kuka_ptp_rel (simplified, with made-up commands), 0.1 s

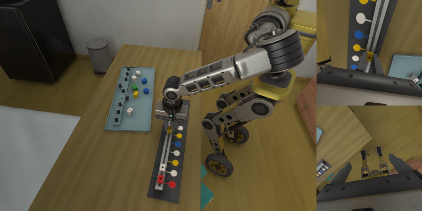R joints 123 18 -87 99 -57 98 -97, 341 -16 300, 0 0 -100, 0 -100 0, 110. L joints 40 119 -77 102 -71 55 -87, 188 594 35, 0 0 -100, 91 41 0, 17. Torso joints 368. Base. Camera -30 984 641, 39 -56 -73, -81 -59 1

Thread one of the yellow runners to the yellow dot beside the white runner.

L: PTP_REL {A1 0.88, A2 -0.59, A3 -1.40, A4 -4.05, A5 1.71, A6 0.75, A7 -4.18}
L: GRIP(0.0)
